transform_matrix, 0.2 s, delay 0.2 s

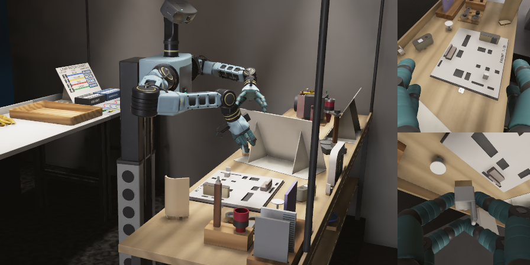R 427 -227 220, 39 33 -86, -57 82 5, 16, tips 18 -15 130, 19 17 130, -19 5 126, -19 -5 126. L 364 242 274, 16 -83 -53, -98 -19 0, 112, tips 19 66 131, 19 -66 131, -19 -66 131, -19 66 131. Base. Camera 680 -2048 743, -23 94 -25, 97 24 2
right matrix: -0.724 -0.569 0.390 0.427 -0.469 0.821 0.326 -0.227 -0.506 0.053 -0.861 0.220; gripper: 0.016; thumb: 0.018 -0.015 0.130; index: 0.019 0.017 0.130; middle: -0.019 0.005 0.126; ring: -0.019 -0.005 0.126
left matrix: 0.098 -0.983 0.158 0.364 -0.520 -0.186 -0.834 0.242 0.849 0.000 -0.529 0.274; gripper: 0.112; thumb: 0.019 0.066 0.131; index: 0.019 -0.066 0.131; middle: -0.019 -0.066 0.131; ring: -0.019 0.066 0.131
base: 0.000 0.000 0.000

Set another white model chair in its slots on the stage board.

right matrix: -0.574 -0.777 0.259 0.387 -0.655 0.625 0.425 -0.101 -0.492 0.074 -0.868 0.189; gripper: 0.001; thumb: 0.018 0.011 0.116; index: 0.019 -0.023 0.102; middle: -0.019 -0.021 0.108; ring: -0.019 0.020 0.108
left matrix: 0.097 -0.983 0.158 0.364 -0.519 -0.185 -0.834 0.242 0.849 -0.001 -0.528 0.274
